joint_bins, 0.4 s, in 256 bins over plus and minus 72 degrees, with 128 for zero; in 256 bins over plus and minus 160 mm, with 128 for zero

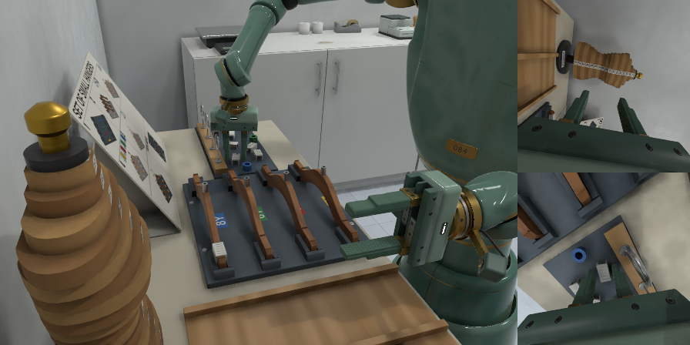R joints 65 79 -92 104 94 -70 -3, 360 -448 28, 0 0 -100, 78 -63 0, 30. L joints 38 37 -69 111 -34 -52 15, 540 78 189, 93 -36 0, 0 0 100, 52. Torso joints 355. Base. Camera 869 322 487, -53 -70 -49, -80 60 0

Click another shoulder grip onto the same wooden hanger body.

128 128 128 127 128 128 128 69 128 128 128 128 128 128 128 121 128 128 128 128
